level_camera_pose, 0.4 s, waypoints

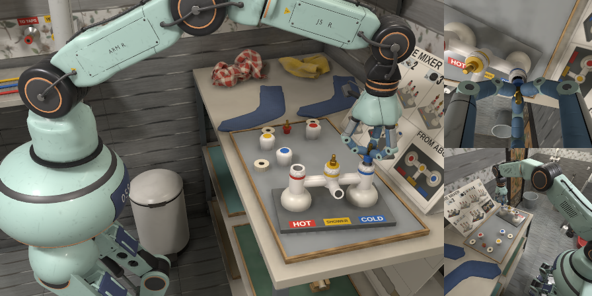R 289 497 714, -1 100 1, 100 1 -5, 9, tips 0 -12 132, 11 6 132, -11 6 132. Base. Camera 645, -3 54 84, 100 6 0
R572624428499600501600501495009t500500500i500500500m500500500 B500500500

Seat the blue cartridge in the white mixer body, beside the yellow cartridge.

R572628428499600500600501495000t500505497i492495495m508496494
